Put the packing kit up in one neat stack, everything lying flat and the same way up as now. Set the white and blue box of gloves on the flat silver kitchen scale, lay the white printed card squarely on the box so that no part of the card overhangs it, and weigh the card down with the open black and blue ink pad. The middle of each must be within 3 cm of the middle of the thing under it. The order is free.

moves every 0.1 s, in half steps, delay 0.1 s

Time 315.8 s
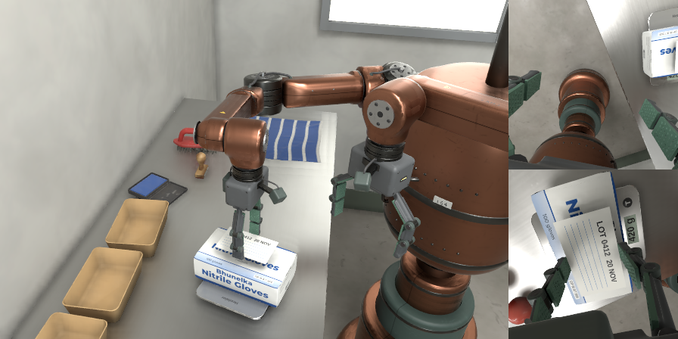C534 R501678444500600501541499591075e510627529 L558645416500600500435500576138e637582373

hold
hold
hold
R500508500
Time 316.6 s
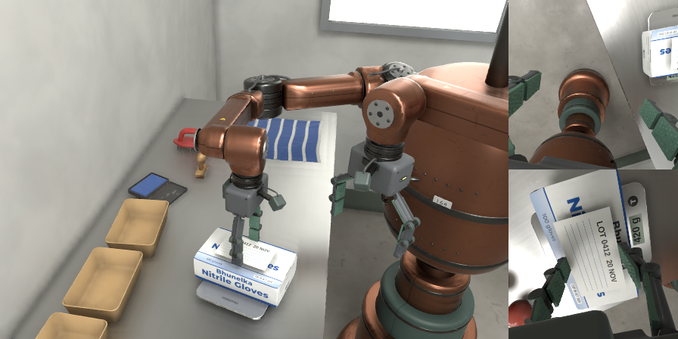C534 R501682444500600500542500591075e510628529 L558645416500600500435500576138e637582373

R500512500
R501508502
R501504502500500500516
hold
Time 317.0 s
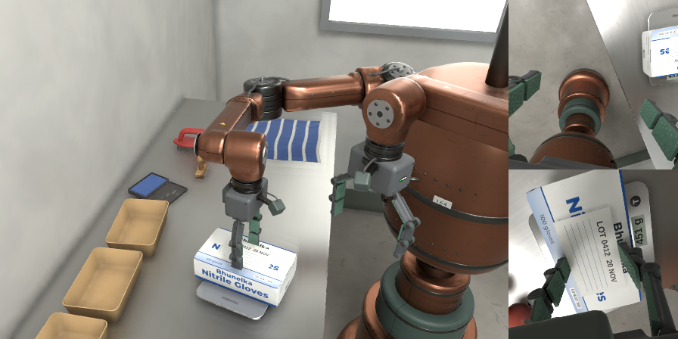C534 R500684443500600500542500591075e510630529 L558645416500600500435500576138e637582373

hold
hold
hold
hold
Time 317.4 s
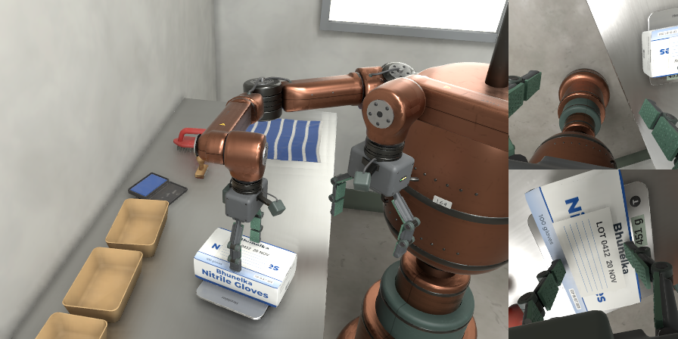C534 R501684444500600500542500591092e510630529 L558645416500600500435500576138e637582373

hold
hold
R500486500
R498468504500500500538
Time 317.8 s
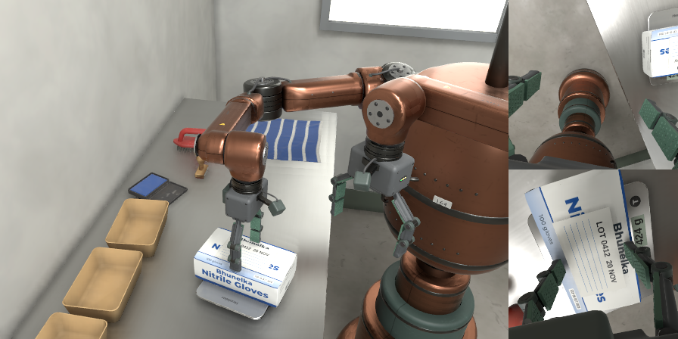C534 R501684444500600500542500591092e510630529 L558645416500600500435500576138e637582373

R486442518
R472428536
R447440563501502502500
R430468586502504503500
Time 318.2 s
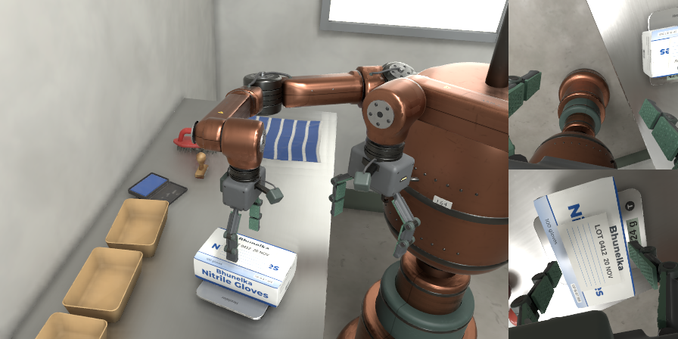C534 R498676446500600500542500591106e509626531 L558645416500600500435500576138e637582373

R418496600
R416510607502504503500
R416514607
R415514606502504503500
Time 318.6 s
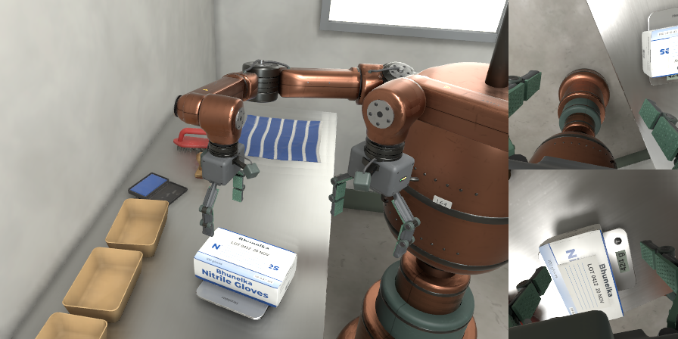C534 R485673462498600501544500590130e508623544 L558645416500600500435500576138e637582373

R415514606502504503500
R415516606501504504500
R416516607501504504500
R416516607501504504500
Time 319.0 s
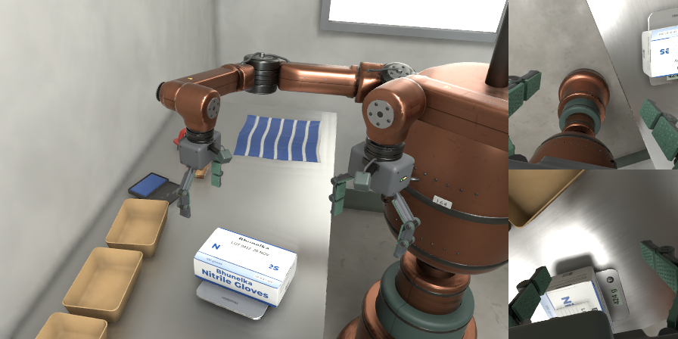C534 R470676481497600502546500589130e508623558 L558645416500600500435500576138e637582373

R416514607504504505500
R416514604
R415516606504502505500
R415516606504504505500
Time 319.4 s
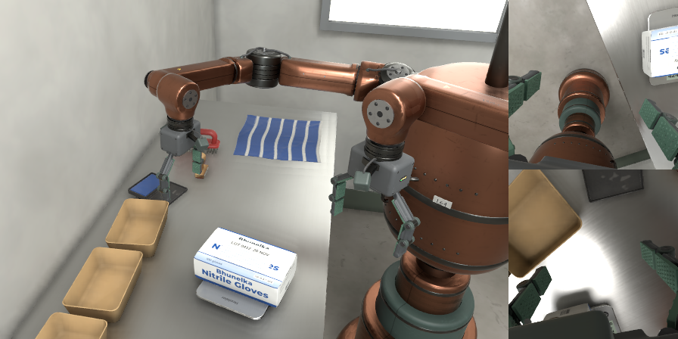C534 R455678500495600503547500588130e510623568 L558645416500600500435500576138e637582373

R415516606
R416518604501504504500
R423526597501504504500
R432536585
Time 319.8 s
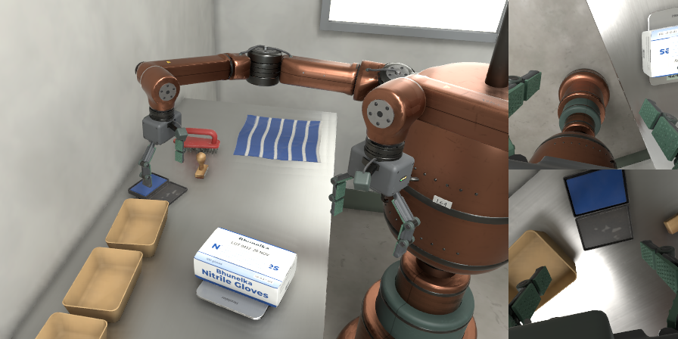C534 R440682519493600504549500587130e511623572 L558645416500600500435500576138e637582373

R450546563504502505500
R468552540
R485546519
R493532508
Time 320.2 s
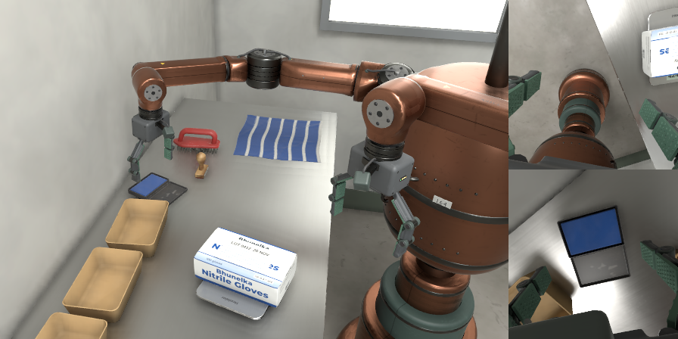C534 R430689531492600505550500586130e510626571 L558645416500600500435500576138e637582373

R498516501
hold
hold
hold
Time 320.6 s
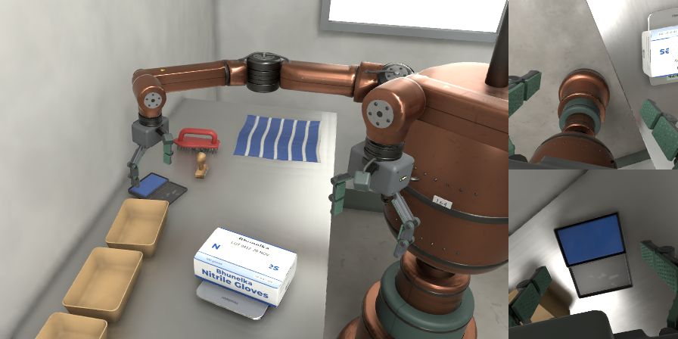C534 R429694532491599505550500586130e510628571 L558645416500600500435500576138e637582373

hold
hold
hold
hold
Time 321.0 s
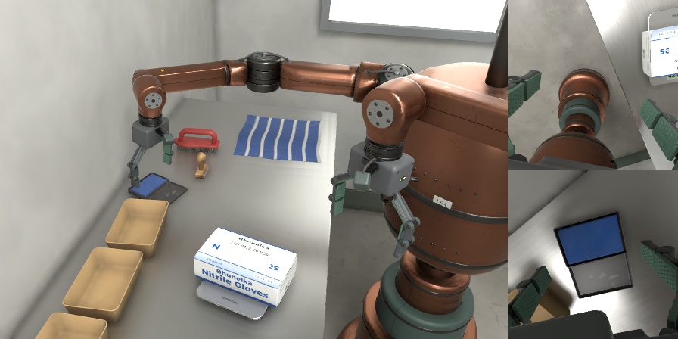C534 R429694532491599505550500586130e511628572 L558645416500600500435500576138e637582373

hold
R500508500
R500520500
R498536501
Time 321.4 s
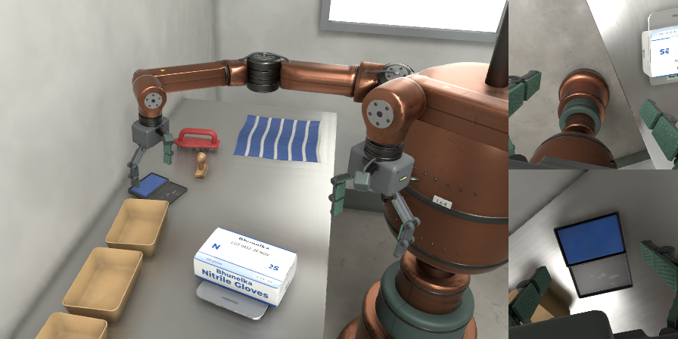C534 R429694532491599505550500586130e511628572 L558645416500600500435500576138e637582373

R497546502
R497548502
R498542504
R498530501
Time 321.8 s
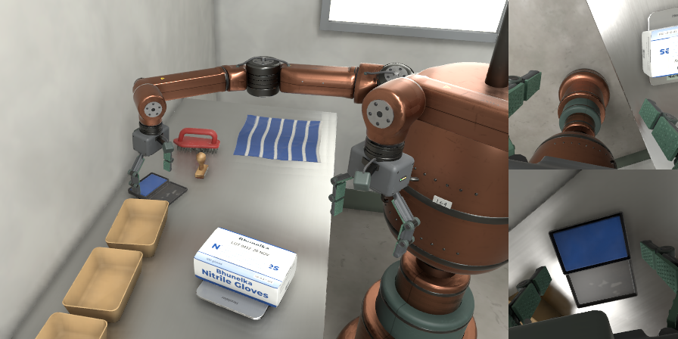C534 R428701533491599506550500586130e510632571 L558645416500600500435500576138e637582373

R498520501
R500512500
hold
hold
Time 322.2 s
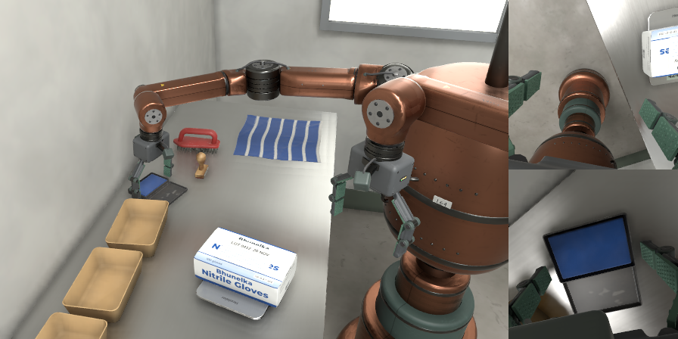C534 R428706533491599505550500586130e510634570 L558645416500600500435500576138e637582373

R500498500500500500477
hold
hold
hold
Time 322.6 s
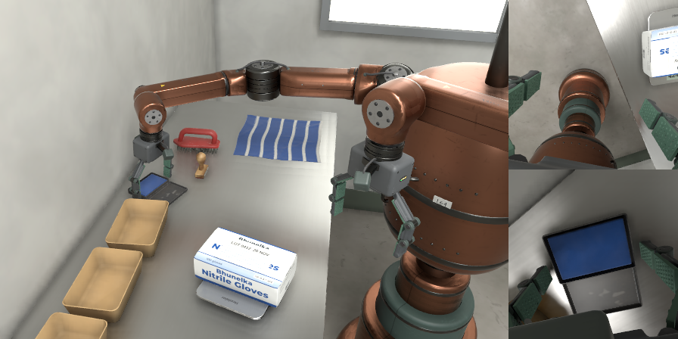C534 R428706533491599505550500586125e510634570 L558645416500600500435500576138e637582373

hold
hold
hold
hold
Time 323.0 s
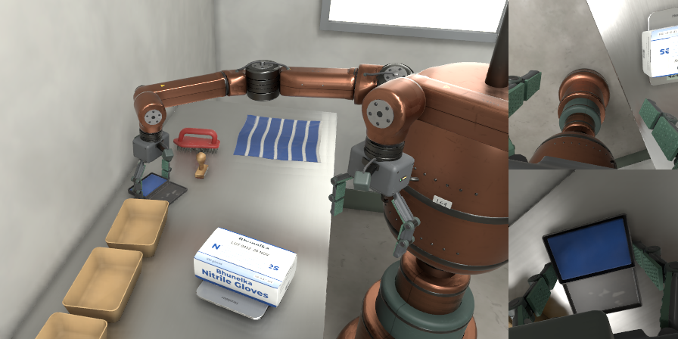C534 R428706533491599506550500586110e510634570 L558645416500600500435500576138e637582373

R502486499
R503468500
R500434500
R503404500
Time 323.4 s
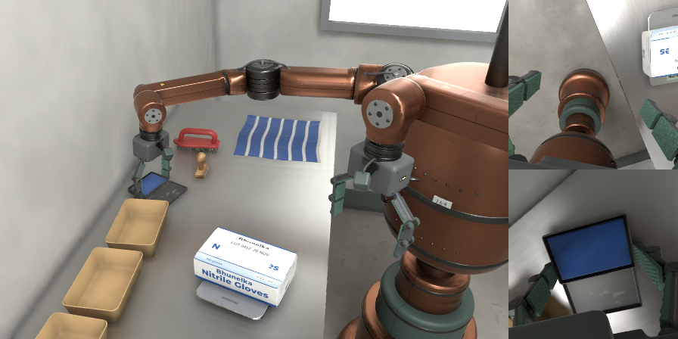C534 R428704533491599506550500586110e510633570 L558645416500600500435500576138e637582373

R504380495
R510374490
R529388465
R549412440
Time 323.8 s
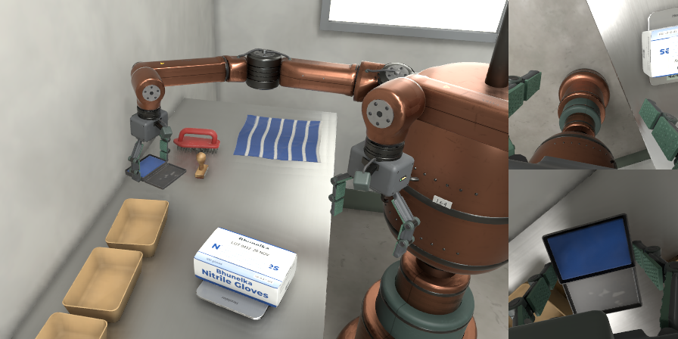C534 R428686532491599505550500586110e510624571 L558645416500600500435500576138e637582373

R570448414500498500500
R579476399499496498500
R585492394
R586498392500496497500
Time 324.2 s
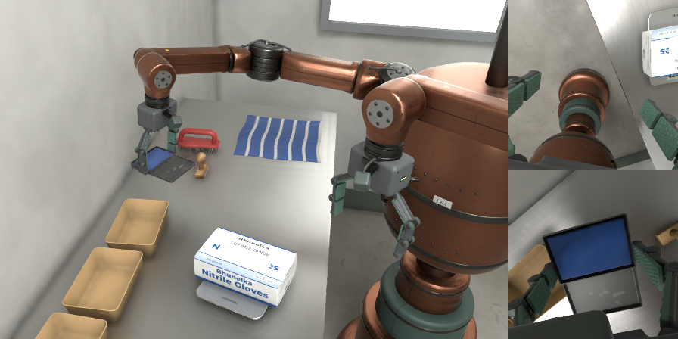C534 R439674519490599505550500587110e511619572 L558645416500600500435500576138e637582373

R586498392500496497500
R586500392499496498500
R585500394499496498500
R585500394499496498500
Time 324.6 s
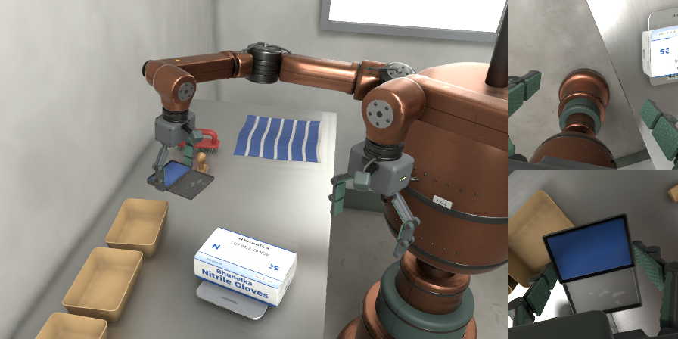C534 R453674500491599505548500588110e510620567 L558645416500600500435500576138e637582373

R585498394500496500500
R586498392500496500500
R586498392500496500500
R584498393499496498500
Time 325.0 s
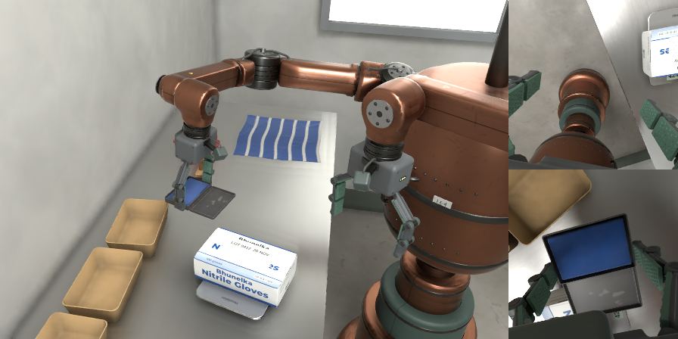C534 R468674481490599505546500589110e508621557 L558645416500600500435500576138e637582373

R585500394499496498500e499512420
R584500396499496498500e502512418
R580500401e506510415
R574500408500496500500
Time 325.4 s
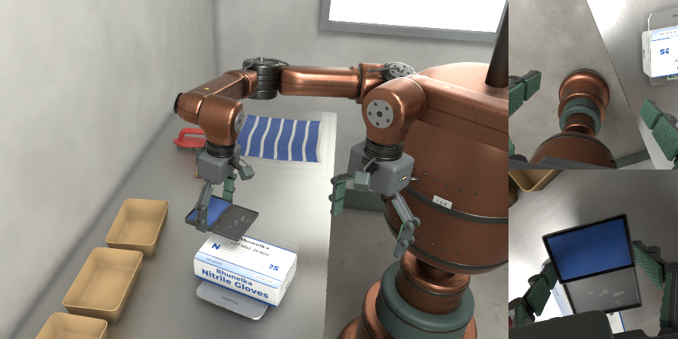C534 R483674462491599505544500590110e508622543 L558645416500600500435500576138e637582373

R563508424
R548516441
R529522465
R514522482
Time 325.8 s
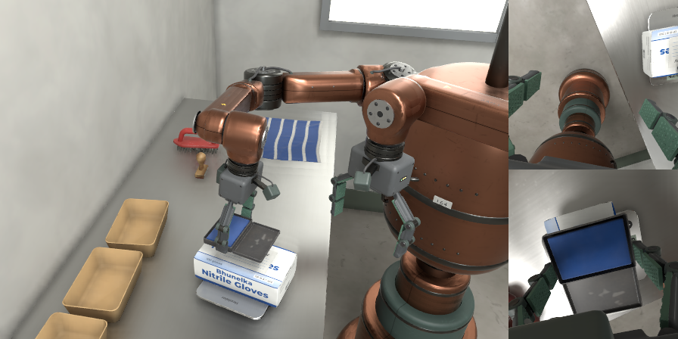C534 R495675448490599505542499591110e509623530 L558645416500600500435500576138e637582373

hold
hold
hold
hold
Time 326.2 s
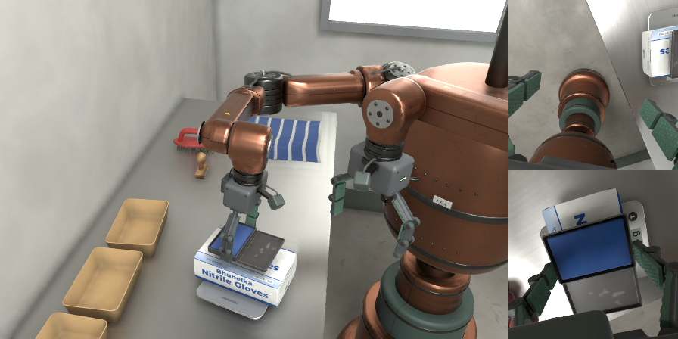C534 R496678445491599505542500591110e510625528 L558645416500600500435500576138e637582373

R501510502
R501520502
R501528502
R500526500
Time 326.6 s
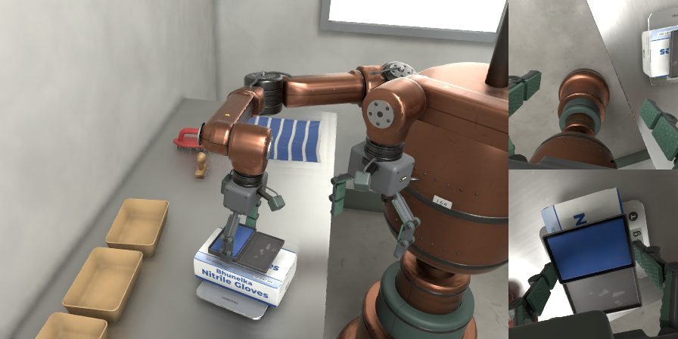C534 R497680445491599505542500591110e510626528 L558645416500600500435500576138e637582373

R500520500
R500516500
hold
R501506502500500500520
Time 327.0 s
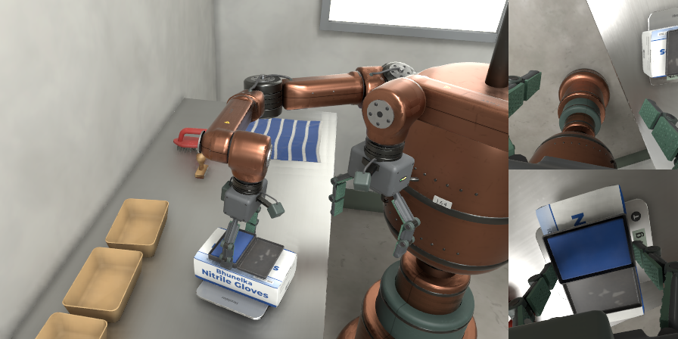C534 R496684445491599505542500591110e510628528 L558645416500600500435500576138e637582373

hold
hold
hold
R500498500
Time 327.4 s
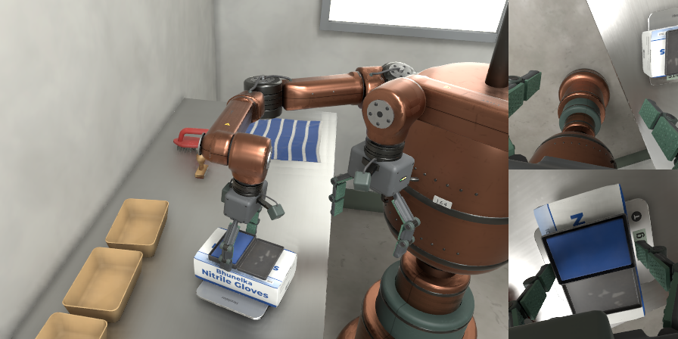C534 R497685445491599505542500591123e510628529 L558645416500600500435500576138e637582373

hold
hold
hold
R500486500
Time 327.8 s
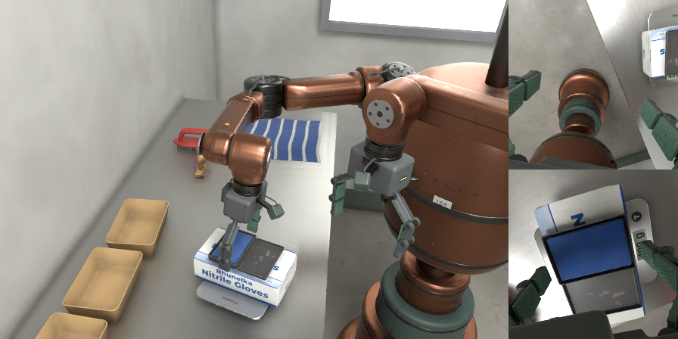C534 R497685445491599505542500591130e510628528 L558645416500600500435500576138e637582373

R501466502
R501434504
R501406512e500442507
R501390534e499424531
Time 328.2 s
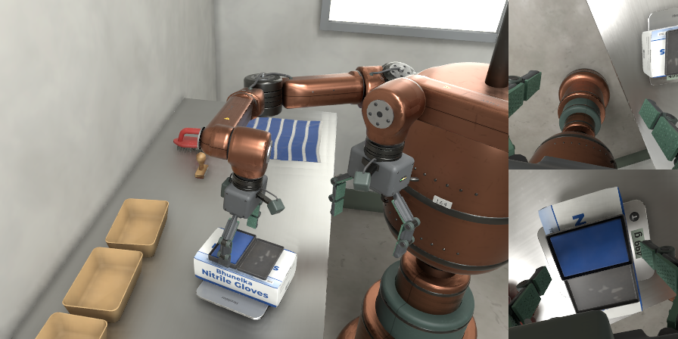C534 R496680446491599505542500591130e510626528 L558645416500600500435500576138e637582373

R501390560e499410554
R502410584500500500500e497426578
R502430594e501438593
R502452589e503454586
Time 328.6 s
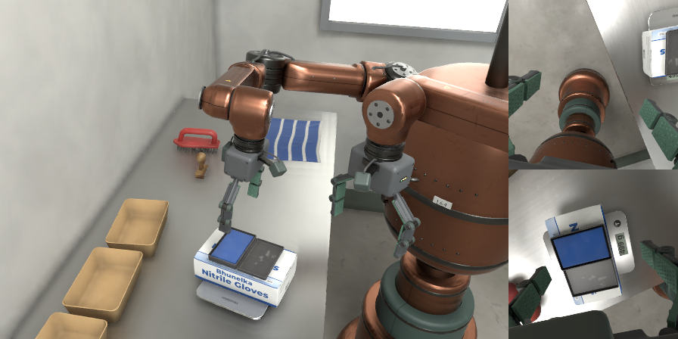C534 R497661454490599504542500591130e509612537 L558645416500600500435500576138e637582373

R503466576e505466572
R501478554e505480552
R501486534
R499494518
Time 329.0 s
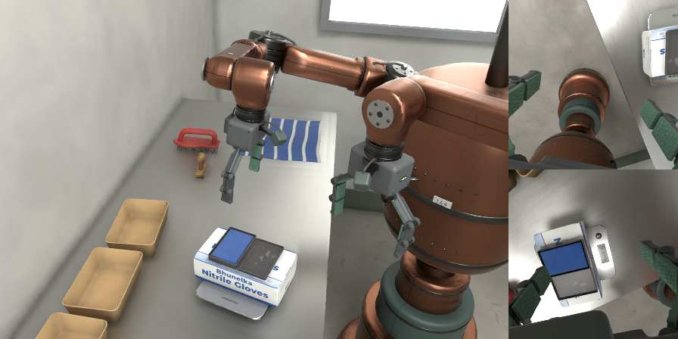C534 R497654468490599504542501591130e510605551 L558645416500600500435500576138e637582373

R502498509
hold
hold
hold
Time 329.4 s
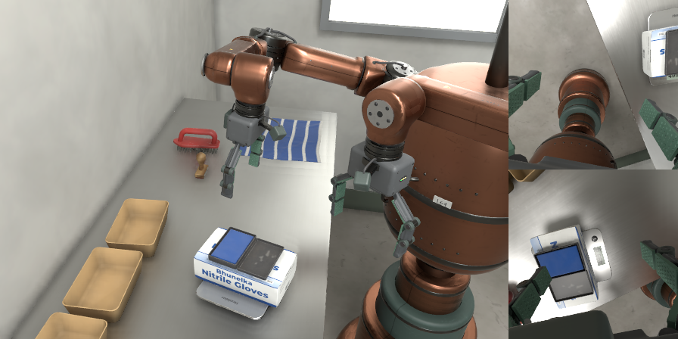C534 R497653471490599504542500591130e510604553 L558645416500600500435500576138e637582373

hold
hold
hold
hold
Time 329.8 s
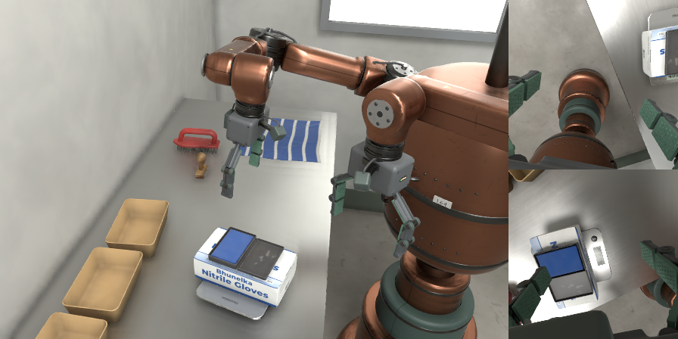C534 R497653471491599504542500591130e510604553 L558645416500600500435500576138e637582373

hold
hold
hold
hold
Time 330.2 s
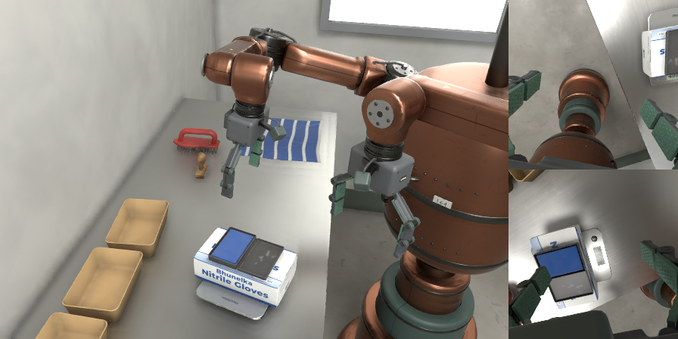C534 R497653471491599504542500591130e510604553 L558645416500600500435500576138e637582373

hold
hold
hold
hold
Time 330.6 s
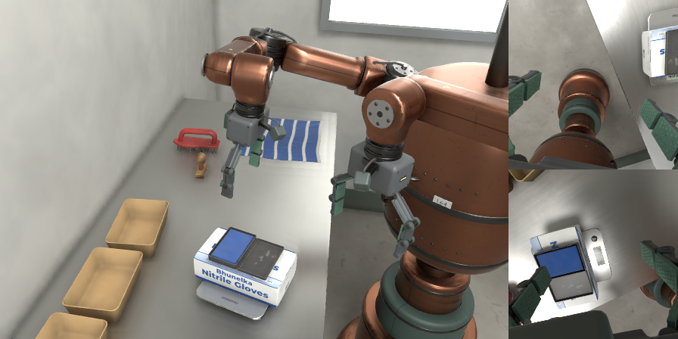C534 R497653471491599504542500591130e510604553 L558645416500600500435500576138e637582373

done
